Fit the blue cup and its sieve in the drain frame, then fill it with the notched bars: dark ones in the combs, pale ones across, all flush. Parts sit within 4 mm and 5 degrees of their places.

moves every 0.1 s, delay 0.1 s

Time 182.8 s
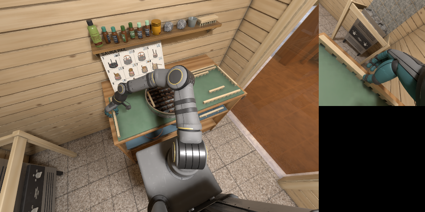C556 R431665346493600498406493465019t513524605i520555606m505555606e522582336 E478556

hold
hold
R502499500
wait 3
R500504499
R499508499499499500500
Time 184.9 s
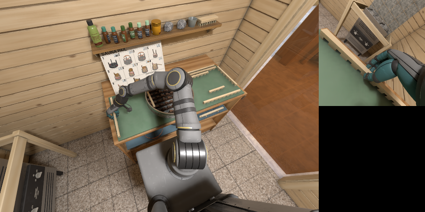C556 R431671346493600497407493465010t513528605i520551606m505551606e521586338 E478556

Rt501511496i499495498m500496497
Rt502517493i498493497m499493496
Rt502518493i498492497m499492496
Ri499491497
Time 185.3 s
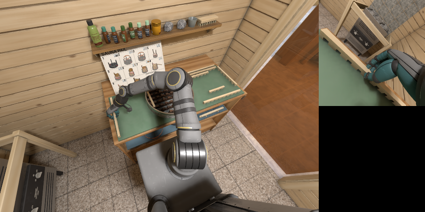C556 R431671346493600497407493465008t513529604i520550605m505550605e521586338 E478556

hold
hold
Ri498491497
hold
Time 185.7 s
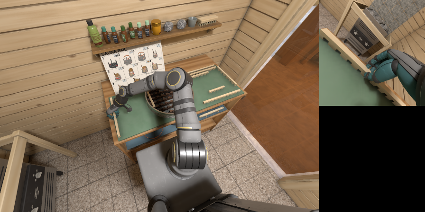C556 R431671346493600497407493465008t513529604i521550606m505550605e521586338 E478556

hold
R500498500
R500494500
R501489500
R502477501
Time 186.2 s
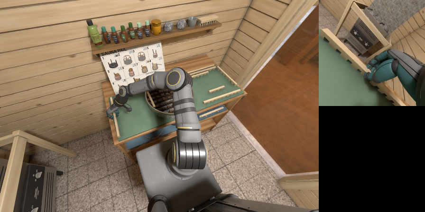C556 R431671346493600497407493465008t513529604i520550606m505550605e521585338 E478556

R505466503
R517457508
R532455514
R551462522
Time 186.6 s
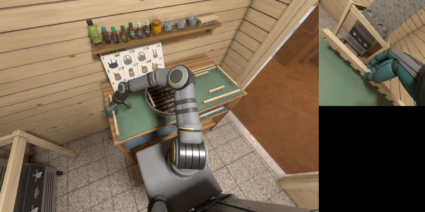C556 R432662347493600497407493464008t513529604i520550606m505550605e524580336 E478556

R565472528500499500500
R574483532
R579491534500499500500
R580496535500499500500e550505488
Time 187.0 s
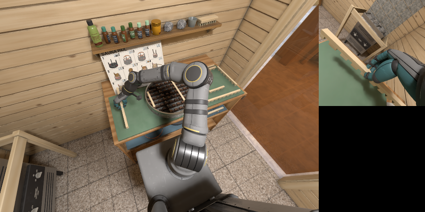C556 R449652354493600498407493464008t513529604i520550606m505550605e538575332 E478556

R581499535e547508488
R582500535500499500500
R582500535
R581501535501499499500
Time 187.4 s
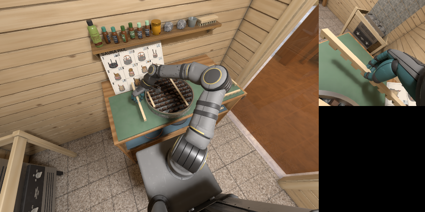C556 R473651364493600498407492464008t513529604i520550606m505550605e552576328 E478556

R577501534
R571502531
R563503527500499500500
R552504522t501516494i498490496
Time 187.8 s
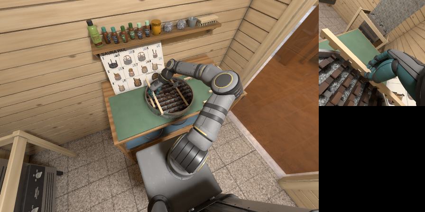C556 R497652374493600499407493463008t513529604i520550606m505550605e561580325 E478556

R541505517
R527506512
R516506507
R508505504
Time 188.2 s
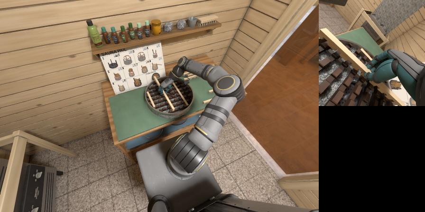C556 R511653380492600499408492462008t512529604i520549605m505550605e564583324 E478556

hold
hold
hold
hold
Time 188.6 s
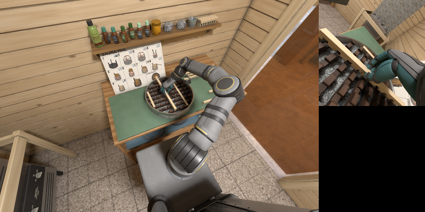C556 R513654381493600499408493462008t512529604i520549605m505550605e564585325 E478556

hold
hold
R499499500
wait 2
R499501499501501498500
R499503498501502497500
R499506498501502497500
R499508499501502498500
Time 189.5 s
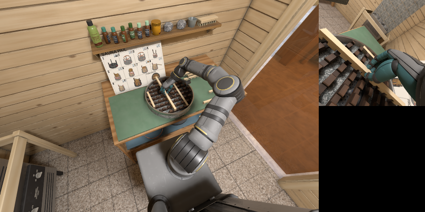C556 R513655381494600499407494463008t512529604i520549605m505550605e564584324 E478556

R499510499
R499511500
R500510500
R500509500
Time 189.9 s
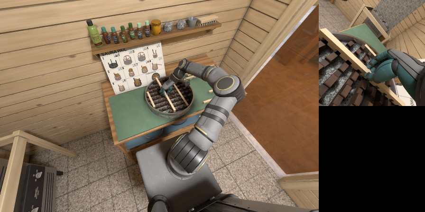C556 R513657380496600500407496464008t512529604i520549605m505550605e564584325 E478556

R500507500
R500506500
hold
hold
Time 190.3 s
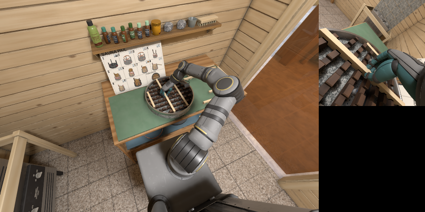C556 R513660380496600500407496464008t512529604i520549605m505550605e564585325 E478556

hold
hold
Rt501509498i499496499m500496499
Rt500501500i500499500m500499500
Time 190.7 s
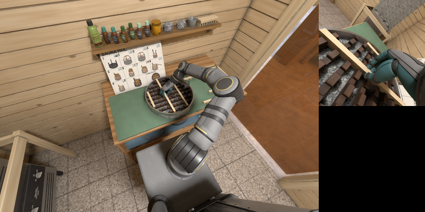C556 R513660381496600500407496464008t512529604i520549605m505550605e564585325 E478556

Rt500499500i500501500m500501500
Rt500499500i500502500m500502500
Rt500499500i500503500m500503500
Rt500498499i500504500m500503500
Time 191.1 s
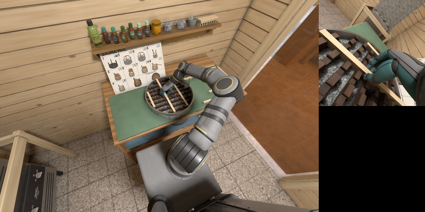C556 R513660380496600500407496464012t512526605i520550605m505551605e564585325 E478556

Rt500497499i500505500m500503500
Ri500505500
hold
hold
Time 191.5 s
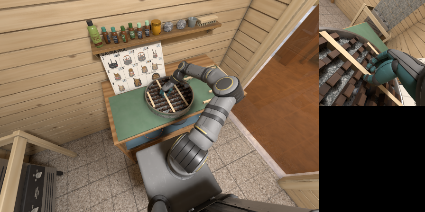C556 R513660380496600500407496464018t512524604i519554605m505554605e564585325 E478556

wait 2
R500499500i500499500
R500497500
R502494500
R505490501500502500500
R517488502500506500500
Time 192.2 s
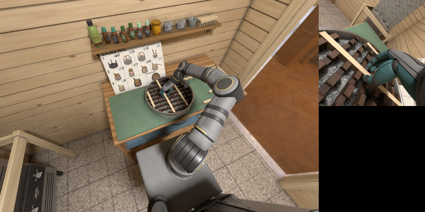C556 R513660380496600500407496464019t512523604i519555605m505554605e564585325 E478556

R534486503500512500500t501500501m500501500
R555487504500520500500
R572490505499528501500t501500500
R582493505499535501500e529494462
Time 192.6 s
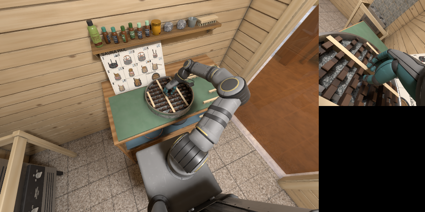C556 R521656381496600501404496474020t512523605i519555605m505555605e568582321 E478556

R586496505499539501500e528496461
R585498505500541500500
R583499505500542500500
R581500505500543500500
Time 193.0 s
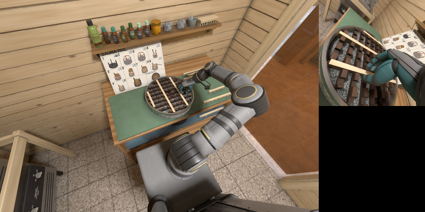C556 R546654383495600502401495512020t513523604i519555605m505555605e576580309 E478556

R580500505500543501500
R581500505500543501500
R583500506501542501500
R584502506501541500500
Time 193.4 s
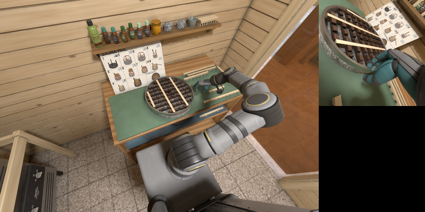C556 R571654384495600503416494554020t513523604i519555605m505555605e580580301 E478556

R584505506501539500500
R579510505500535500500
R569516504500529500500
R553521504500521500500
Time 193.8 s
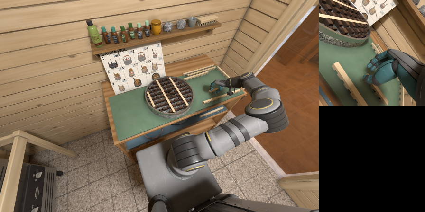C556 R597656386496600506446493584020t513523604i519555605m505555605e583582298 E478556

R535524503501514500500
R520523502501508499500
R509518501500505499500
R504512501
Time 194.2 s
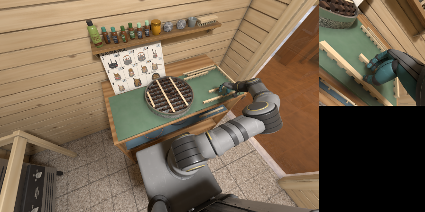C556 R611662387497600507463493593020t513523604i519555605m505555605e585589299 E478556

hold
hold
hold
hold
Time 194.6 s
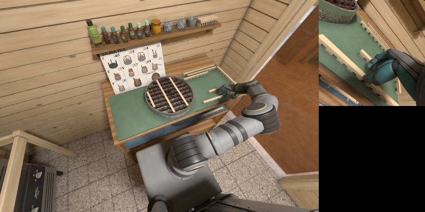C556 R612665387498600506465493593020t513523604i519555605m505555605e585590300 E478556

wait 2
R499504501
R499509501501500501500
R499513501
R499514501
R500513500
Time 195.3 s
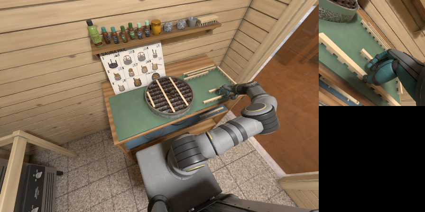C556 R612667387497600507465493593020t513523604i519555605m505555605e585592300 E478556

R499511500
hold
hold
hold
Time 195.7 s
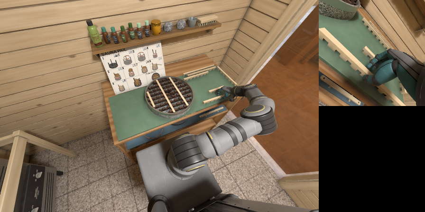C556 R612671387497600507465492593020t513523604i519555605m505555605e586594300 E478556

hold
R500500501t500502500i501499500m500497500
Rt500504500i501497500m500495500
Rt500504500m500495500
Rt500504500i500496500m500495499
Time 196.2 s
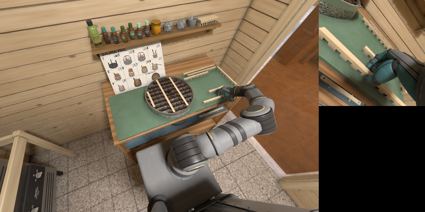C556 R612671387497600507465492593016t513525604i520554605m505553605e586594301 E478556

Rt500504500i500496500m500495499
Rt500499500i500496500m501500500
Ri500496500
Rt500505499i499500500m500498499
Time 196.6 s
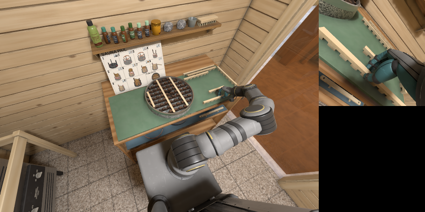C556 R612671387497600507465492593011t513527605i520550605m505550605e586594301 E478556

Rt501512497i499498499m499495498
Rt502518495i498495498m499492497
Rt502516494i499493497m499492496
Ri499492497m500491496
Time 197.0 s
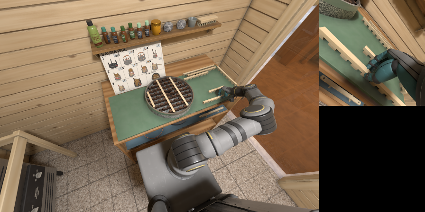C556 R612671387497600507465492593009t513529604i520550605m505550605e586594301 E478556

hold
Rt501515495
hold
R499499500
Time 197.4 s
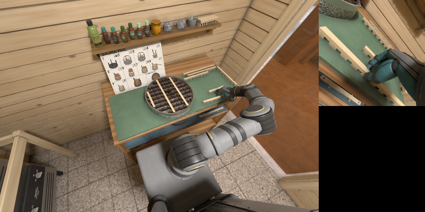C556 R612671387497600507465492593008t513529604i520550605m506549605e586594301 E478556

R499498500
R499494500
R499489500
R499477500500499500500
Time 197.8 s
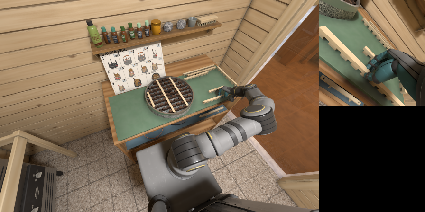C556 R612671387497600507465492593008t513529604i520549605m506549605e586594300 E478556

R495466500500497500500
R482457500500491500500
R465454499500484499500
R446461498500475499500
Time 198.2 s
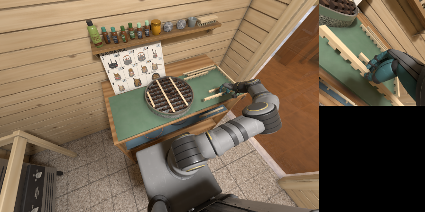C556 R609661387497600507461492592008t513529604i520549605m506549605e585589299 E478556

R432472497500469499500e492479496
R425484497500464500500
R424492497500461500500
R426496498500460500500
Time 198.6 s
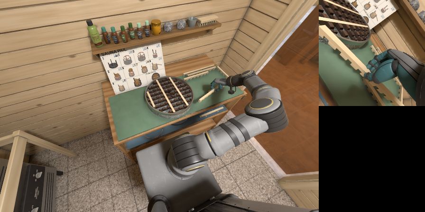C556 R590652386496600506434492575008t513529604i520549605m506549605e582581298 E478556

R428498498500459500500
R429499498500459500500
R430499497500459500500
R430500497500460500500
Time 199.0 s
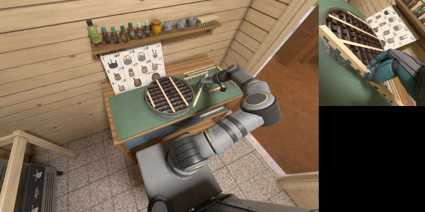C556 R568651386494600504409493540008t513529604i520549605m506549605e580581303 E478556

R429500497500460500500
R427500498500461500500
R427500498500462500500
R430500498500466500500
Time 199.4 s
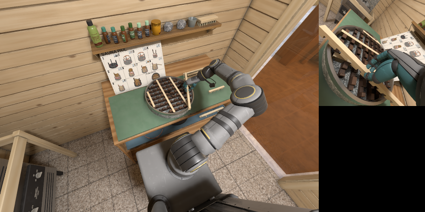C556 R546652385493600502400493500008t513529604i520549605m506549605e575582312 E478556

R436502497500471500500
R446503498500477500500
R456504498500483500500
R470505499500489500500
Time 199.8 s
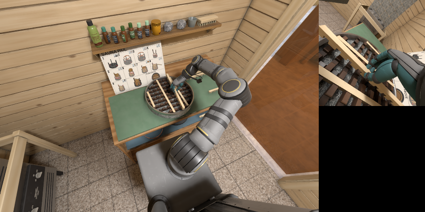C556 R527652384493600500405493469008t513529604i520549605m506549605e568584321 E478556

R482505499
R491504500
hold
hold
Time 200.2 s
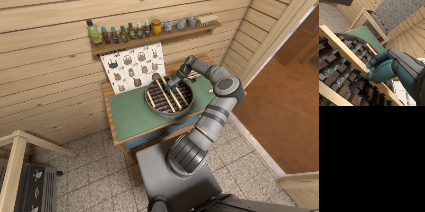C556 R521654384493600499408493462008t513529604i520549605m506549605e565585325 E478556

R500500500
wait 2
R500501500502499498500
R500503500503499497500
R500506500503499497500e502501499
R500509500
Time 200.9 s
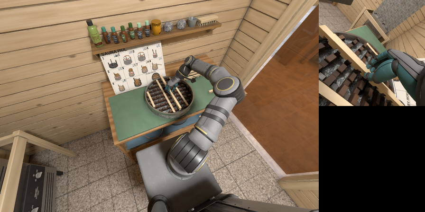C556 R521654384494600500408495462008t513529604i520549605m506549605e565585325 E478556

R499511500501500499500
R500511500
R500510500
R500509500
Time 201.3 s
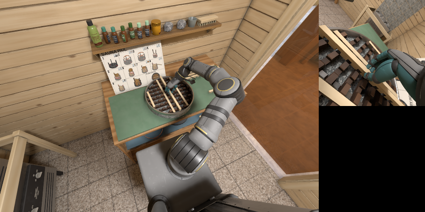C556 R521657384496600502408497461008t513529604i520549605m506549605e565586325 E478556

R500508500
R500506500
R500504500
hold
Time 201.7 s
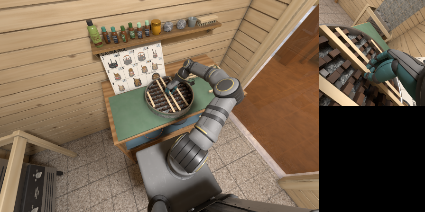C556 R521660384496600502408497462008t513529604i520549605m506549605e566587325 E478556

hold
hold
hold
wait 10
Rt500508498i499497499m499496499
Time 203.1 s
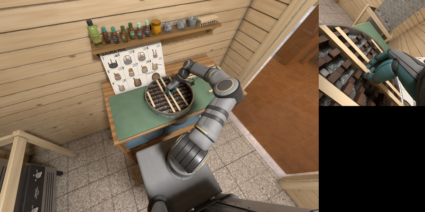C556 R521660384496600502408497462008t513528604i520549605m506549605e566588325 E478556

Rt500501500i500499500m500499500
Rt500499500i500501500m500501500
Rt500499500i500502500m500502500
Rt500498500i500503500m500503500
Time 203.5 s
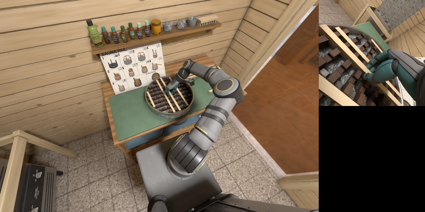C556 R521660384496600502408497462011t513526605i520550605m506550605e566588325 E478556

Rt500498499i500504500
Rt500497499i500505500m500503499
Ri501505501
Rt500499500i501504501
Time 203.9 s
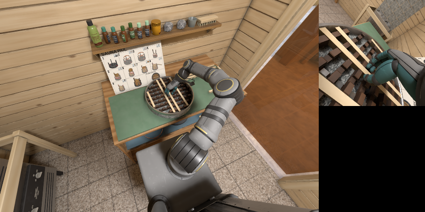C556 R521660384496600502408497462017t513524604i520553604m506553605e566588325 E478556

Rm500501500
Ri500503500
hold
R499499500
R499497500
R501494501500501500500i500501501
R505490501500502500500i500498500m500501500
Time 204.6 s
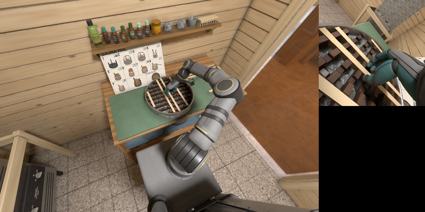C556 R521660384496600502408497462020t513523604i521557605m506554605e565587325 E478556

R516488504500506500500i500498500
R533486508499513501500
R551487512499522501500
R565490515499530502500
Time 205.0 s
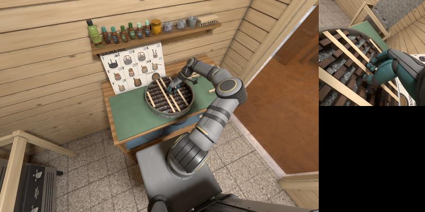C556 R526656385496600502405497469019t513523604i521555605m506555605e567586323 E478556

R572494517499536502500
R573497517499539503500
R572499517499540503500
R570500515499541503500
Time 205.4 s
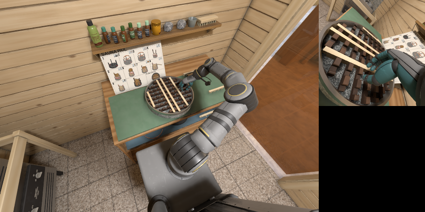C556 R547654390494600503400494505019t513523604i521555605m506555605e573586317 E478556

R568500515500541503500
R567500515501541503500
R567500515501541503500
R569500516501541503500
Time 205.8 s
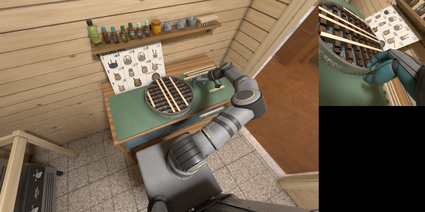C556 R568655395492600505412491546019t513523604i521555605m506555605e578587311 E478556

R570502516501541502500
R572506517502540502500
R568511516502536501500
R561518514502530501500
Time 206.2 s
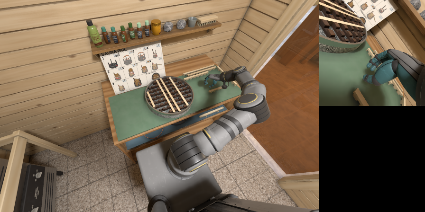C556 R590655400492599509440488579019t513523604i521555605m506555605e580589308 E478556

R548522511502522501500
R532524508501515500500
R518523505
R508518503500505499500
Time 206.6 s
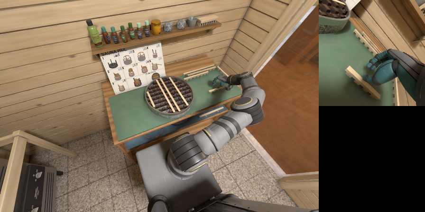C556 R605662403494599512460486591019t513523604i521555605m506555605e582596310 E478556

R503512501
hold
hold
hold
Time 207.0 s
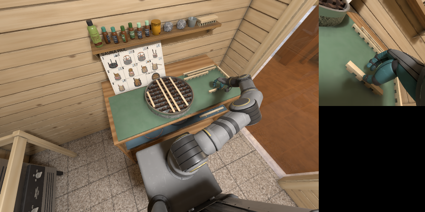C556 R606666403495599513463486592019t513523604i521555605m506555605e582599311 E478556

hold
R499504500
R499507500501499500500
R499512500
R500513501
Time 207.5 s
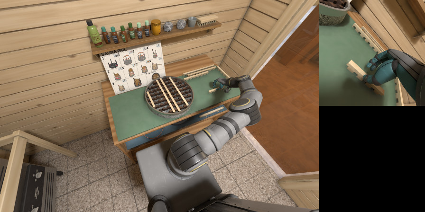C556 R606667403495599513463486592019t513523604i521555605m506555605e582599311 E478556

R500512501
R499511501
hold
hold
